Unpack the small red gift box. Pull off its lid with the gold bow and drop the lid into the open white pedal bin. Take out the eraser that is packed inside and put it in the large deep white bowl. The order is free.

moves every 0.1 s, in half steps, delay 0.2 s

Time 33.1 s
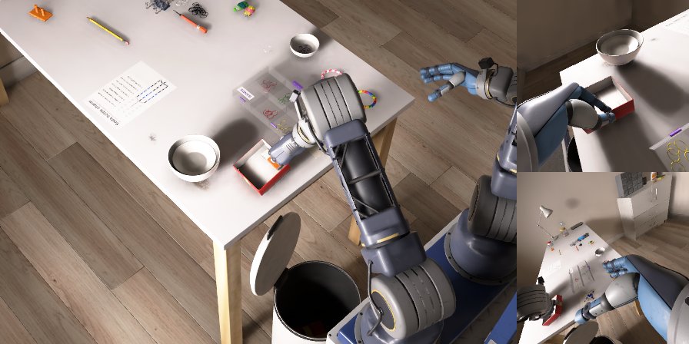C554 R601801533409540489499524597081t513490603i518589604m503590605r489590602e633707477 L516856527484584552570473566000t513467604i514456605m506463556r491466550e540749469

L509510505489500512500m500499498r500499498
L513518509481500518500
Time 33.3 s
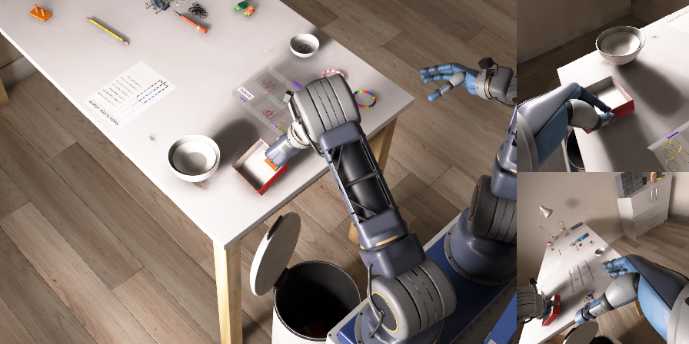C554 R601801533409540489499524597081t513490603i518589604m503590605r489590602e633707477 L515855526488582556569466565000t513467604i514456605m506463555r491465549e537745466

L513518509480500523500
L512520508480500523500
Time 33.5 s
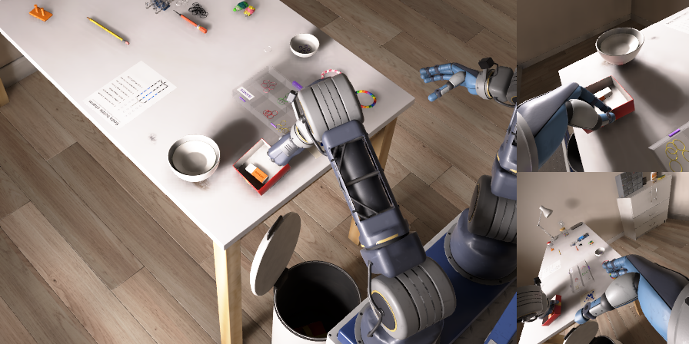C554 R601801533409540489499524597081t513490603i518589604m503590605r489590602e633707477 L516857527483584551570474566000t513467604i514456605m506463554r491465548e538747468

L511520509482500521500
L509520508482500521500
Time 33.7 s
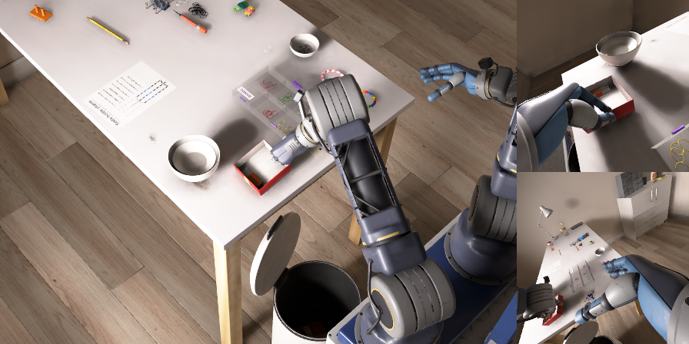C554 R600801533409540489499524597081t513490603i518589604m503590605r489590602e633707477 L518859528476586544572485568000t513467604i514456605m506462553r491465547e542752472

L509520505483500520500
L506512502489500512500
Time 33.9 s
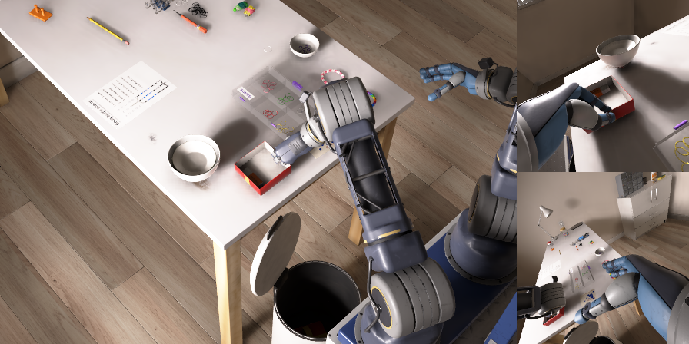C554 R600801533409540489499524597081t513490603i518589604m503590605r489590602e633707477 L518861529469587538573496568000t513467604i514456605m506462553r491465547e546757476

L503502500496500505500
R500498497
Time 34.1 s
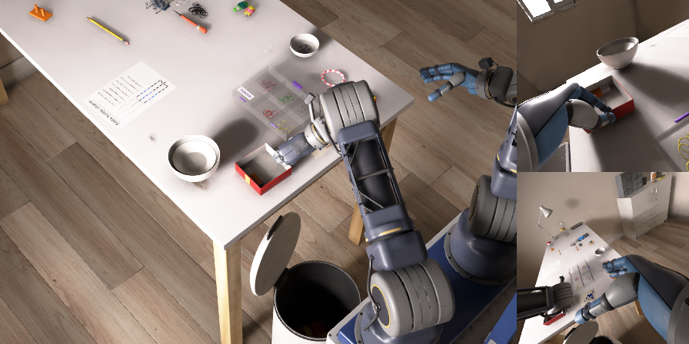C554 R601801533409540489499524597081t513490603i518589604m503590605r489590602e633707477 L519864529464587532573505568000t513467604i514456605m506462553r491465547e549763479

hold
Lt501494498i501506498r500499500
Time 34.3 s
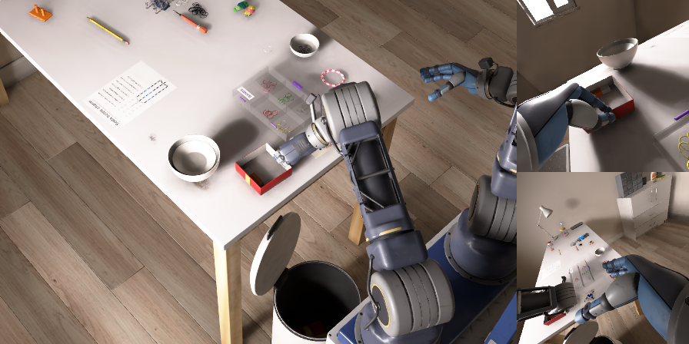C554 R601801533409540489499524597081t513490603i518589604m503590605r489590602e633707477 L519864529463587531573506568000t513467604i514456605m506462553r491465547e550764479

Lt500498499i500502499r500499500
L498492499500502500500t500501500i500499500r500501500
L498470499496508499500t500503500i500497500r500501500
L498452496490514499500t500505500i499495500
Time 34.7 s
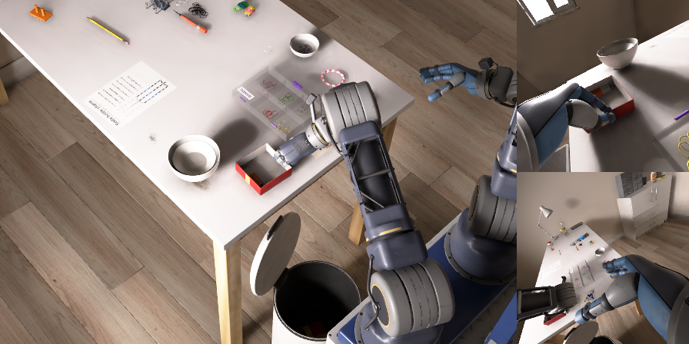C554 R600801533409540489499524597081t513490603i518589604m503590605r489590602e633707477 L519864529463587532573506568000t513468604i514456605m506462553r491464547e550764479

L494456492486522501500t500517500i499481499m500500502r500501504
L489470491482528503500t500527500i499475500m500501506
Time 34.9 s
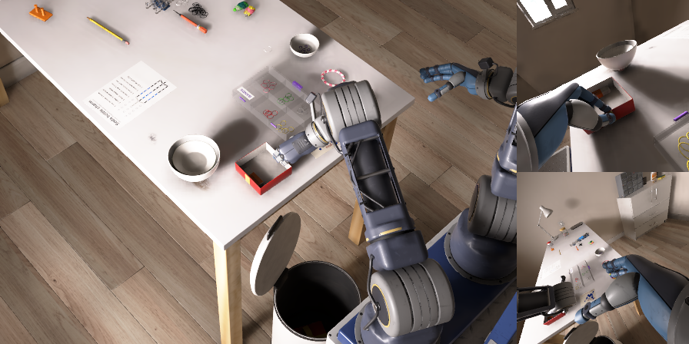C554 R600801533409540489499524597081t513490603i518589604m503590605r489590602e633707477 L519861529464588531575507566000t512469604i514454606m506462553r491465547e550762479

L487484491480530501500t500527500i499471500m500501504r500500506
L488492492479532500500i500481500m500500505r500500505
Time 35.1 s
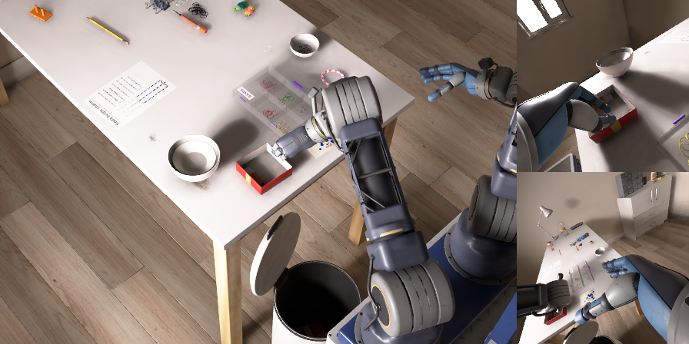C554 R600801533409540489499524597081t513490603i518589604m503590605r489590602e633707477 L518856529466589529580511560005t512474604i513450605m506462553r491465548e549757477

L489496491479532500500m500500505
L488498489479530500500
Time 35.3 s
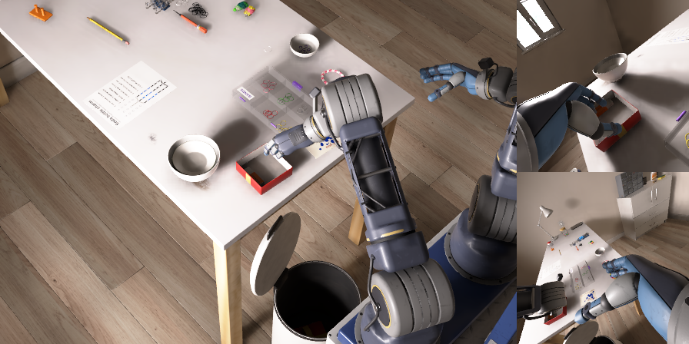C554 R600801533409540489499524597081t513490603i518589604m503590605r489590602e633707477 L517855528469591526586515549032t512492605i513431606m506463557r491466551e549754475

L486498488480530501500r500501501
L486498488480532501500
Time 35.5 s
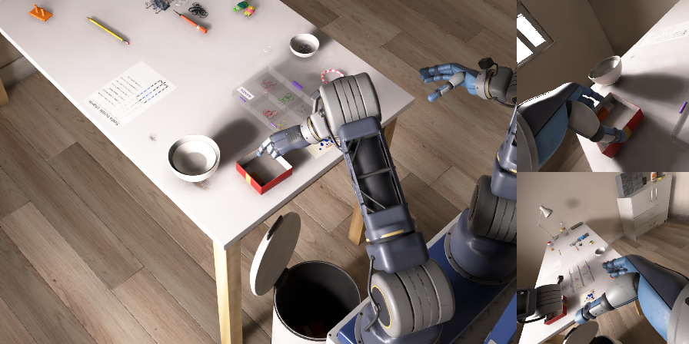C554 R600801533409540489499524597081t513490603i518589604m503590605r489590602e633707477 L516855527472593522591519536044t512499605i513422605m506463560r491466554e548753474

L488500489479532500500
L487500491479532500500
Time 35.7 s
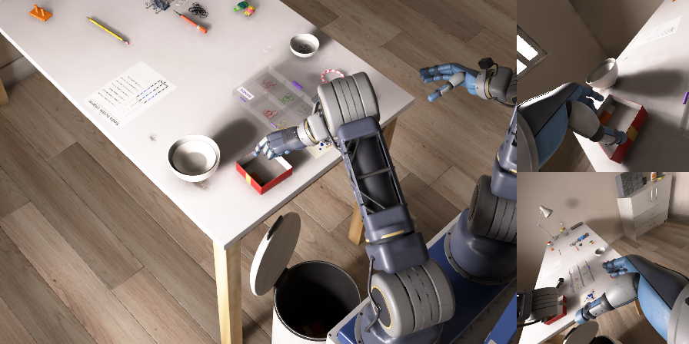C554 R600801533409540489499524597081t513490603i518589604m503590605r489590602e633707477 L514855526474595518595522524046t512501604i513421605m506463562r491466555e547751473

L485500490480532501500
L486500488480530501500
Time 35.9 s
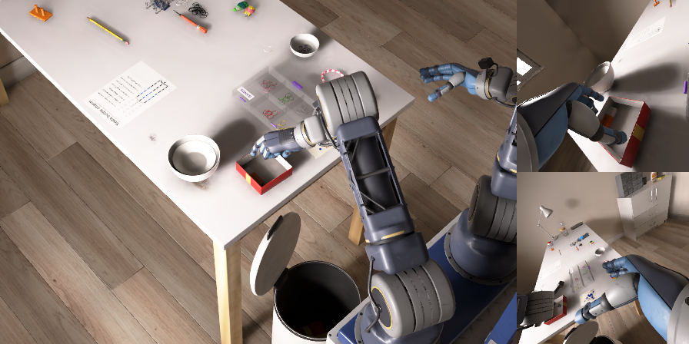C554 R600801533409540489499524597081t513490603i518589604m503590605r489590602e633707477 L513855525476596513597523510046t512501604i513421605m506463562r491467555e546750472

L488500489480530501500
L488500489479532500500e482490487
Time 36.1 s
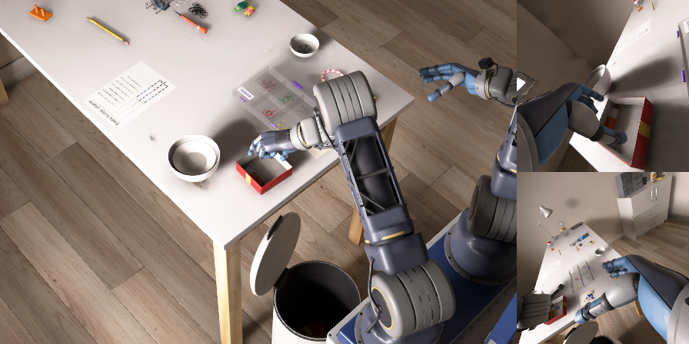C554 R600801533409540489499524597081t513490603i518589604m503590605r489590602e633707477 L511855523477597508597524496046t512501604i513421605m506463562r491467555e545749471

L486500488479532500500
L488500489480530501500
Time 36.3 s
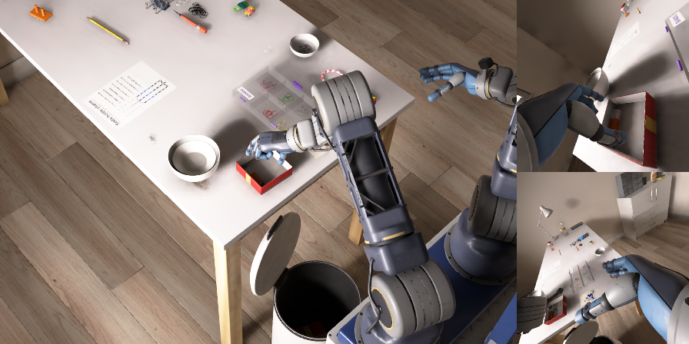C554 R600801533409540489499524597081t513490603i518589604m503590605r489590602e633707477 L510855522477597503596523483046t512501604i513421605m506463562r491467555e544748470

L488500489480530501500
L488500489479532500500
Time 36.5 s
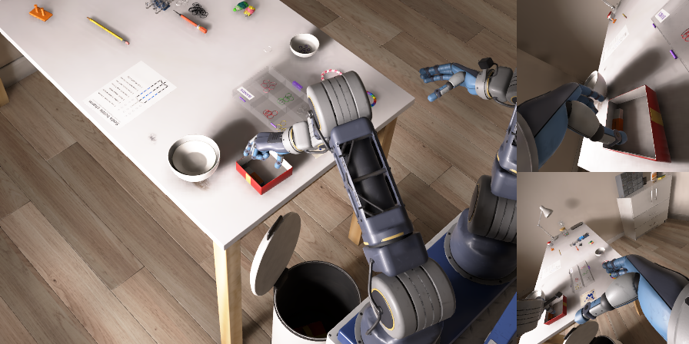C554 R600801533409540489499524597081t513490603i518589604m503590605r489590602e633707477 L508856521477597498593521469046t512501604i513421605m506463562r491467555e542746469

L486500488479532500500
L488500489480530501500
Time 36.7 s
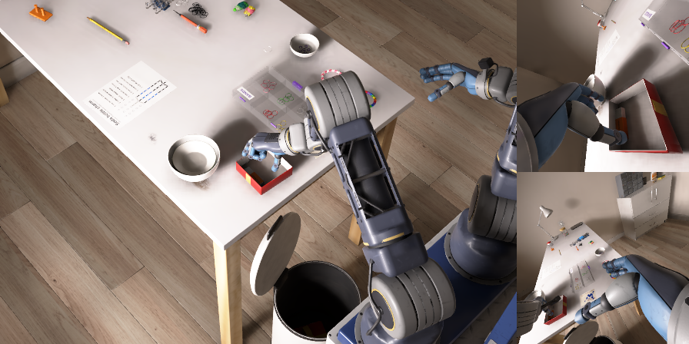C554 R600801533409540489499524597081t513490603i518589604m503590605r489590602e633707477 L507856520476597493588519457046t512501604i513421605m506463562r491467555e541745468

L488500489480530501500
L488500489480530501500
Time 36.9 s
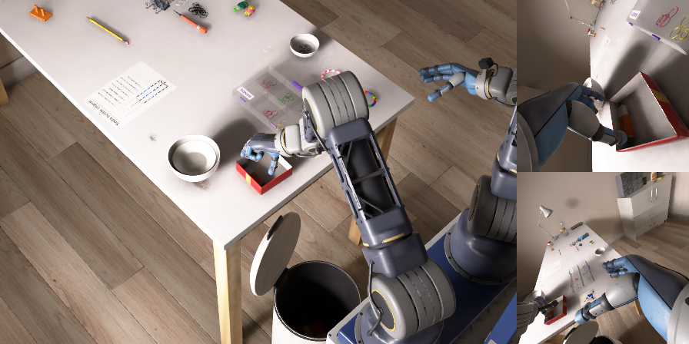C554 R600801533409540489499524597081t513490603i518589604m503590605r489590602e633707477 L505856519475596488582515445046t512501604i513421605m506463562r491467555e540744467

L489500491484526500500
L494500492487520499500
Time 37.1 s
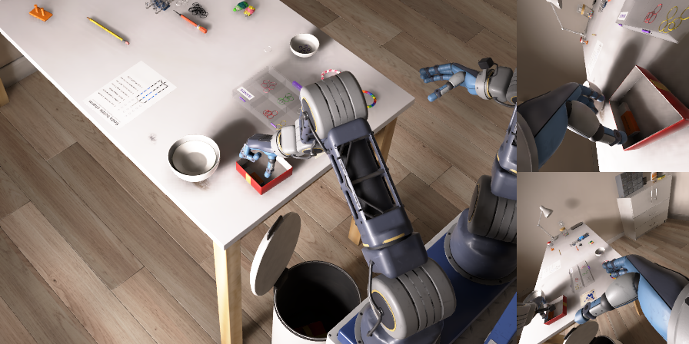C554 R600801533409540489499524597081t513490603i518589604m503590605r489590602e633707477 L504856518472595484575511435046t512501604i513421605m506463562r491467555e539744466

hold
L498498499497502500500
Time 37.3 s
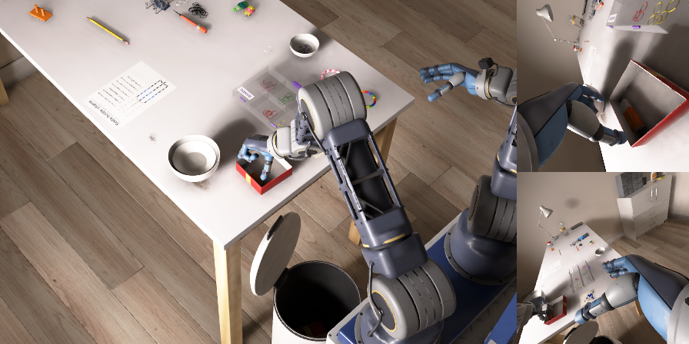C554 R600801533409540489499524597081t513490603i518589604m503590605r489590602e633707477 L502857517471594480568506427046t512501604i513421605m506463562r491467555e538743465

hold
L501498498
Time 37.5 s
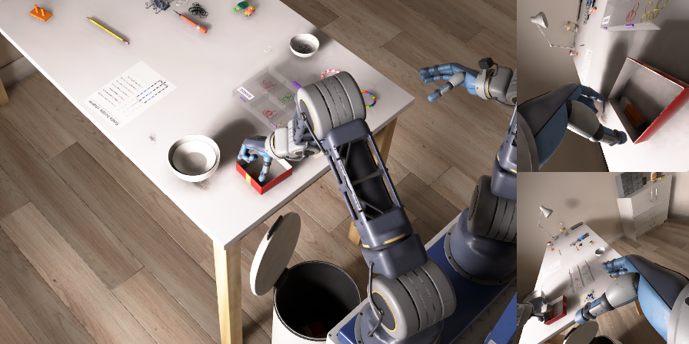C554 R600801533409540489499524597081t513490603i518589604m503590605r489590602e633707477 L502857516470593479564504424046t512501604i513421605m506463562r491467555e538743464

hold
hold
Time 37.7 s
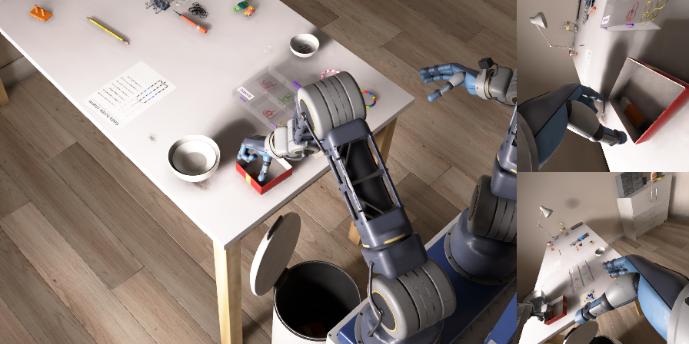C554 R600801533409540489499524597081t513490603i518589604m503590605r489590602e633707477 L502857516470593478564503424046t512501604i513421605m506463562r491467555e538743465

hold
L501500498
L503504500
L504508501502502501500
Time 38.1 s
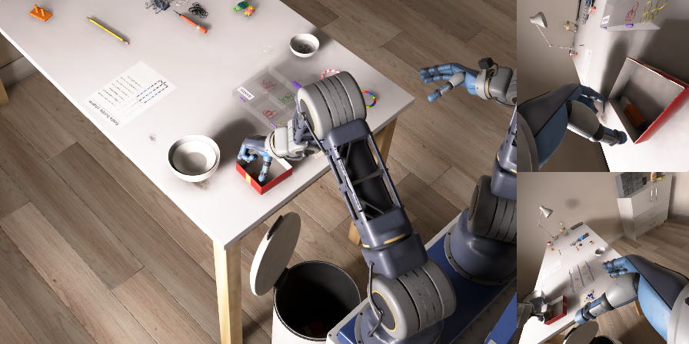C554 R600801533409540489499524597081t513490603i518589604m503590605r489590602e633707477 L502857516470593478564503424046t512501604i513421605m506463562r491467555e538743465

L506508502
L506508502
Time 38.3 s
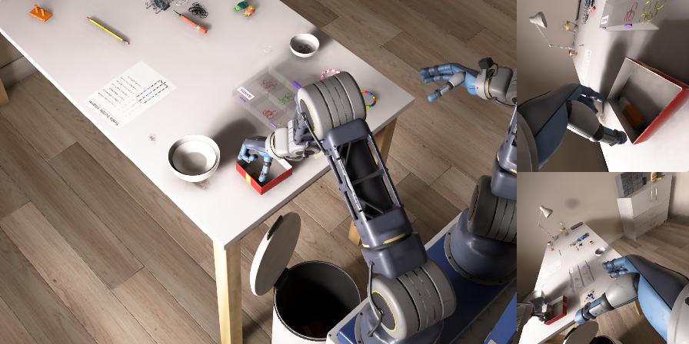C554 R600801533409540489499524597081t513490603i518589604m503590605r489590602e633707477 L502857516470593478564503424046t512501604i513421605m506463562r491467555e538743465

L504508501
L504510501
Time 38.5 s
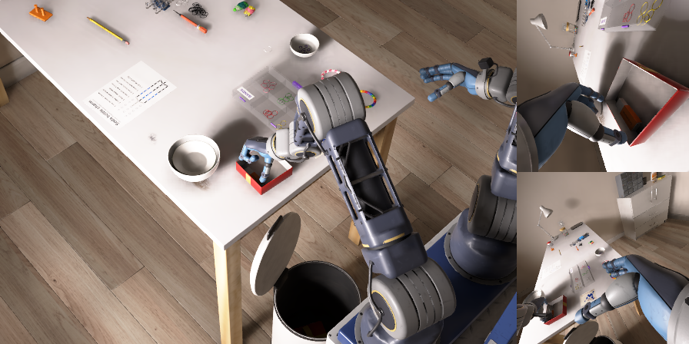C554 R600801533409540489499524597081t513490603i518589604m503590605r489590602e633707477 L503859517469593479564504423046t512501604i513421605m506463562r491467555e538744465

L504510501500502500500
L503508500
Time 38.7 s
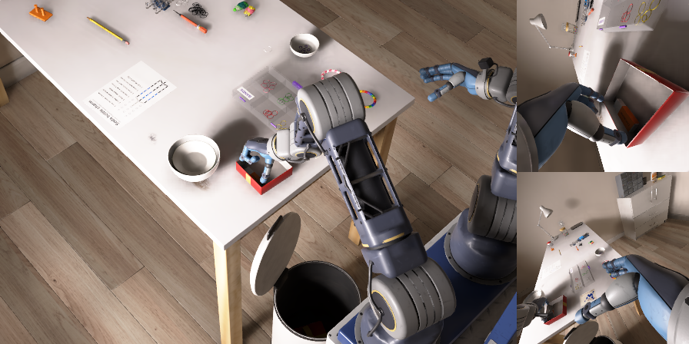C554 R600801533409540489499524597081t513490603i518589604m503590605r489590602e633707477 L503860517469593479564504423046t512501604i513421605m506463562r491467555e538745466

L501508498
L501510498
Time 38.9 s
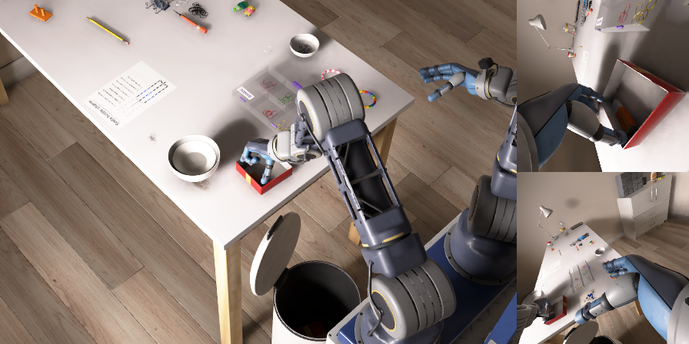C554 R600801533409540489499524597081t513490603i518589604m503590605r489590602e633707477 L503861517469593479563504423046t512501604i513421605m506463562r491467555e538746467

L500510500
L500508500
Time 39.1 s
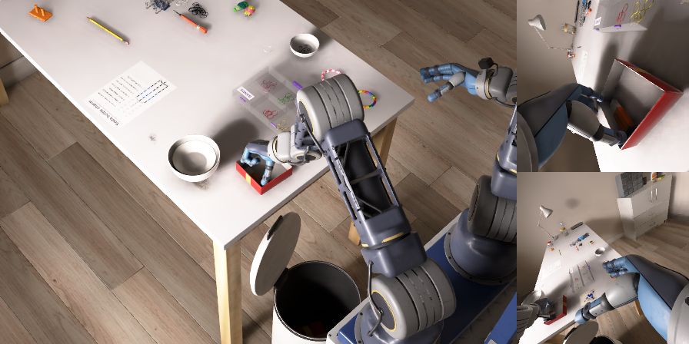C554 R600801533409540489499524597081t513490603i518589604m503590605r489590602e633707477 L504862517469593479563504423046t512501604i513421605m506463562r491467555e538747467

L501508498
L501510498
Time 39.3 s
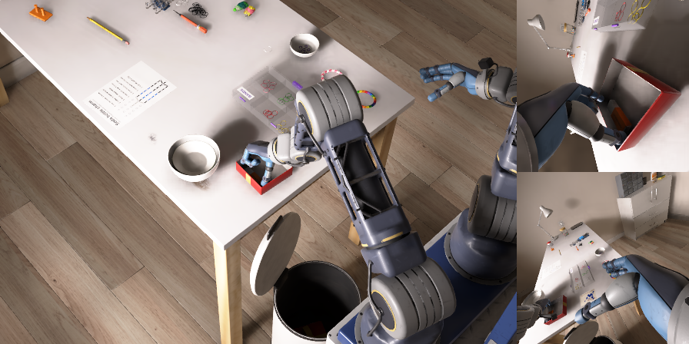C554 R600801533409540489499524597081t513490603i518589604m503590605r489590602e633707477 L503864517469593479563504423046t512501604i513421605m506463562r491467555e538748468

L501510498
L500510497
